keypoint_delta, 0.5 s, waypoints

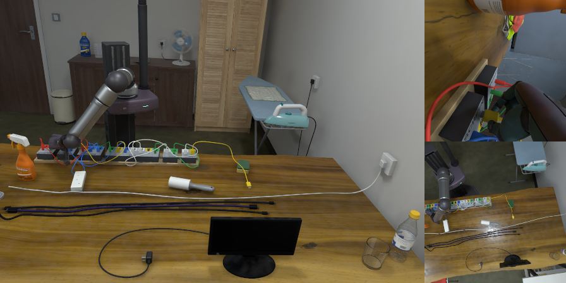R -733 817 1512, -7 53 85, -100 -1 -8, 5, tips 12 34 123, 15 63 126, 7 45 63, -10 43 55, -22 42 51. Base. Camera 1647, 3 43 90, 100 -7 0

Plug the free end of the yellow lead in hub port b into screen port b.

R503511502497501498508502499t507533484i507464483m500500499r500500500l501499501
